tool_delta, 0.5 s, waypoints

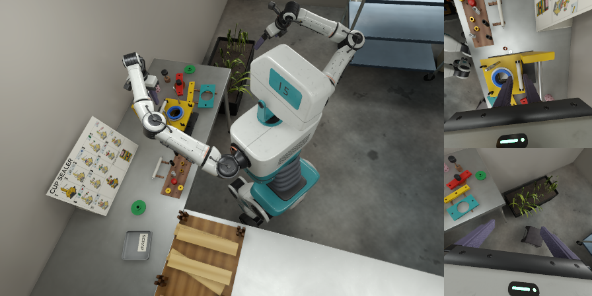R 148 926 1097, -31 87 39, 78 0 62, 128. L -432 963 772, -1 100 -1, -97 -1 26, 29. Base. Camera 1209, -8 89 46, 100 9 0

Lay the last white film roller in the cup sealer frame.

R500500500 L592484464500500500500 B500500500
